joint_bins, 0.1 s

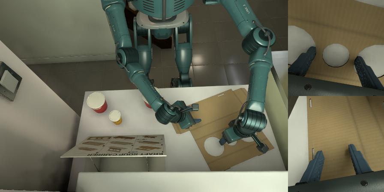R joints 57 -10 -43 38 -106 82 -82, 515 127 23, -26 65 -71, 93 37 0, 49. L joints 75 24 -81 42 -101 81 39, 620 267 12, 1 0 -100, 35 -93 0, 78. Torso joints 285. Base. Camera 835 -27 802, -48 -9 -88, -2 100 -9

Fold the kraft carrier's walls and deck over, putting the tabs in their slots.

123 130 126 140 127 128 135 114 127 136 128 141 128 129 134 174 128 128 128 128
